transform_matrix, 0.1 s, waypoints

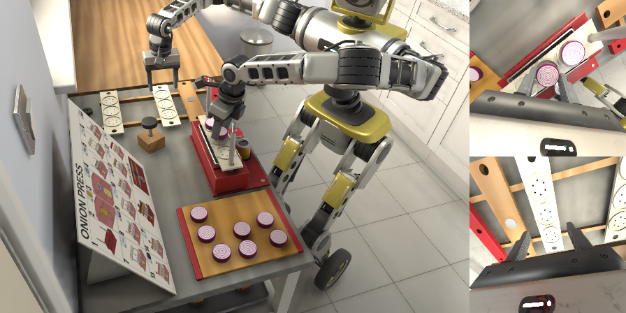R 367 -457 87, 0 0 -100, 91 -42 0, 72. L 407 -123 123, 5 -18 -98, -96 -28 1, 44. Base. Camera 990 495 801, -54 -51 -67, -73 68 6
right matrix: 0.423 0.906 0.003 0.367 0.906 -0.423 0.000 -0.457 0.001 0.003 -1.000 0.087; gripper: 0.072
left matrix: 0.276 -0.960 0.047 0.407 -0.943 -0.280 -0.179 -0.123 0.185 0.005 -0.983 0.123; gripper: 0.044
base: 0.000 0.000 0.000

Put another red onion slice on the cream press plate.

right matrix: 0.423 0.906 0.003 0.367 0.906 -0.423 -0.001 -0.457 0.001 0.004 -1.000 0.087
left matrix: 0.268 -0.962 0.048 0.409 -0.945 -0.272 -0.183 -0.123 0.189 0.003 -0.982 0.109; gripper: 0.041
base: 0.000 0.000 0.001
